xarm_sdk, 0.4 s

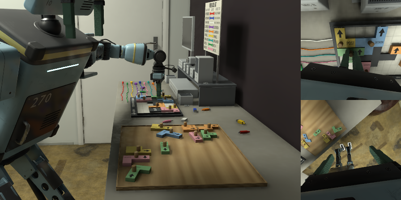R 411 -232 414, 0 0 -100, 0 -100 0, 110. L 239 748 43, 0 1 -100, 18 -98 -1, 12. Base. Camera 832 -895 444, -35 90 -24, 93 36 0
right.set_servo_cartesian([410.9, -232.3, 414.0, 180.0, -0.1, 0.0])
right.set_gripper_position(850)
left.set_servo_cartesian([238.5, 748.3, 43.1, -179.6, 0.0, 10.6])
left.set_gripper_position(89)
base.move(0.0, 0.0, 0.0)

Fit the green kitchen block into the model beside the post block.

right.set_servo_cartesian([410.8, -232.4, 414.0, 180.0, -0.1, 0.0])
left.set_servo_cartesian([238.5, 748.6, 40.1, -179.7, -0.1, 10.6])
left.set_gripper_position(0)
base.move(0.0, -0.1, 0.0)
